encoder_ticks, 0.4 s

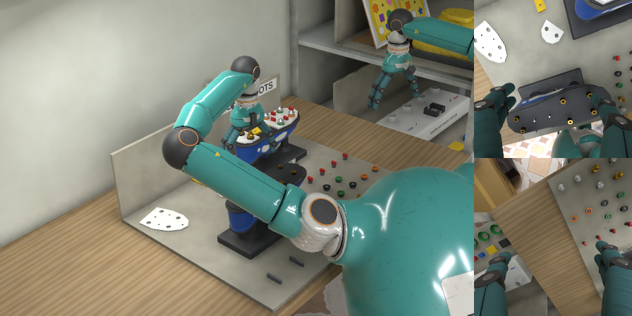R joints 154 76 -103 83 -62 100 127, 542 -276 217, 0 0 -100, 0 100 0, 126, tips 0 -75 146, 12 74 147, -12 74 147. L joints 152 81 -92 105 -59 100 -32, 461 226 207, 0 0 -100, 3 -100 0, 118, tips 0 68 146, 12 -67 147, -12 -67 147. Torso joints 332. Base. Camera -942 798 1076, 81 -31 -50, -38 -92 -5
3803,2909,877,2993,1347,3187,3492,126,0,-75,146,12,74,147,-12,74,147,3776,2974,1004,3242,1371,3186,1684,118,0,68,146,12,-67,147,-12,-67,147,332,0,0,2048

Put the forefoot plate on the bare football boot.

3803,2909,877,2992,1347,3187,3492,126,0,-75,146,12,74,147,-12,74,147,3711,3051,984,3198,1302,3178,1659,102,0,59,146,12,-62,147,-12,-62,147,332,0,0,2048
